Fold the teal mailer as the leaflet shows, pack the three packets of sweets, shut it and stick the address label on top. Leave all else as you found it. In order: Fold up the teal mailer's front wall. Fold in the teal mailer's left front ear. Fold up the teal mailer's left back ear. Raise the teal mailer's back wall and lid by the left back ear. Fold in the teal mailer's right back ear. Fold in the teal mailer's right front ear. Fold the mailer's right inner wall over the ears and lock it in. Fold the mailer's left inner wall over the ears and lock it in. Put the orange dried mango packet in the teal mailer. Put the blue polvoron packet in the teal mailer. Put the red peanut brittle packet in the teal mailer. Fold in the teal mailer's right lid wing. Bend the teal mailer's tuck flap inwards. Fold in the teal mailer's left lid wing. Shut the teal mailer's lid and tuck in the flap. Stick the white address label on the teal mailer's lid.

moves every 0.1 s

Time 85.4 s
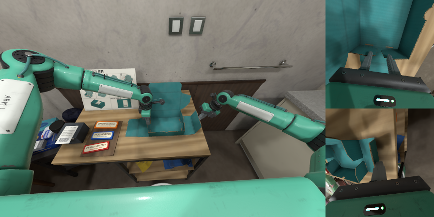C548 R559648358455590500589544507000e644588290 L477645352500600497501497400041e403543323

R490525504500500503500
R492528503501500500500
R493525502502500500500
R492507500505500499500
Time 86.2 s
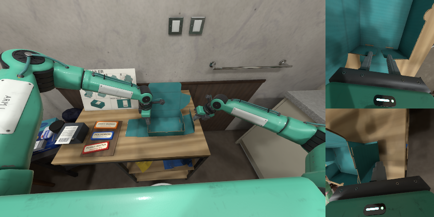C548 R551649359460590516592538512000e642590292 L477645352500600498501498400041e402543323

R464477498512503485500
R461484498511504485500e471504535
R462490498509505486500
R475495498506503491500
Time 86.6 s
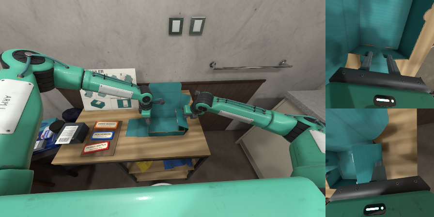C548 R536641359481592533598516511000e631592305 L478645352500600498501498400041e403543323

R490499499
hold
hold
hold
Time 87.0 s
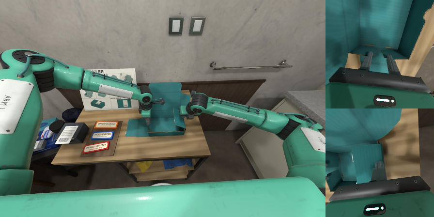C548 R534641358483592535598513511000e628592307 L478645352500600498501498400041e403543323

R501498502501502496500 L498515500500500500500
R502496504503503492535 L498516500501500500500
R499499505503504491500 L498516500502500500500
R497504504502504491540 L498517500502500500494
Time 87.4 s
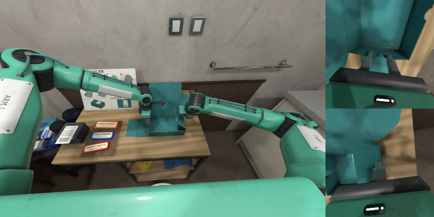C548 R534640359492592538600505508000e625592310 L478645352500600501501501400040e403542323

R496509504502503494540 L498518500502500500500
R497514505502501498540 L498517500501500500496
R498518505502501500540 L498516500500500500500
R497521505503500500540
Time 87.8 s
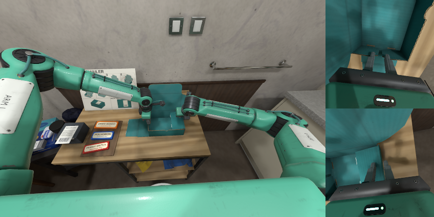C548 R533643360497591540600500506023e622595312 L478646352500600504501504400027e404542323

R499521505504500500522
R501518505505500500488
R499518504506501500500 L498512500
R496517504508501500483e496509498 L498511500
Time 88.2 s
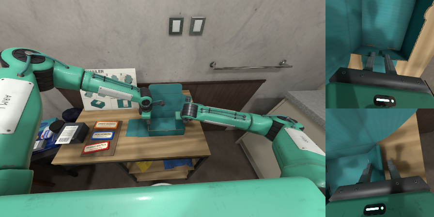C548 R532652362497588547600501506040e621599309 L478646352500600504501504400027e403542323

R498514505510500500500 L498509500
R501510506509500500494 L498508500
R502506504506500499500 L498508500
R502503502504500499477 L498508500
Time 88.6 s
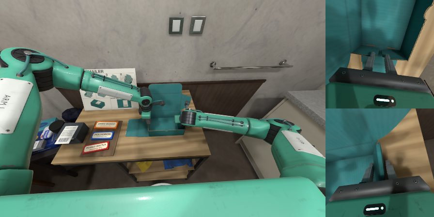C548 R532656364496582557600500506032e621602307 L478645352500600504501504400028e403542322

R504503501
R506505501
R503509501501500498500
R500511500501500499495
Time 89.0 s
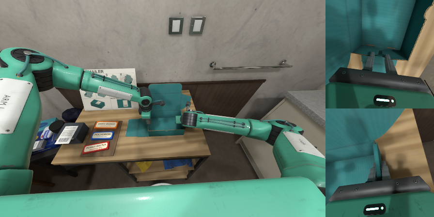C548 R533657364496580560600500506011e622602306 L478646352500600504501504400029e403542323

R500510500500500499494
R500510500500500500495
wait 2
R500512500
R500514500501500500500
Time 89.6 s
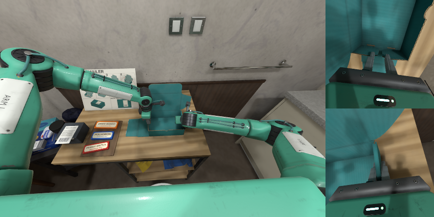C548 R534657364497580560600500505009e622603307 L478646352500600504501504400029e403542323

R500517500502500500500
R500519500
R500519500502500501500
hold
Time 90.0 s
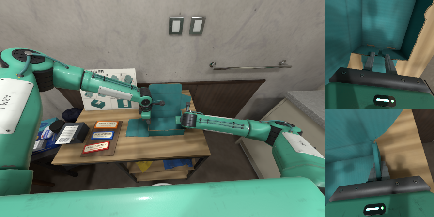C548 R534657365497579561600500505009e622603307 L478646353500600504501504400029e403542323

hold
hold
hold
R500514499 L499497500
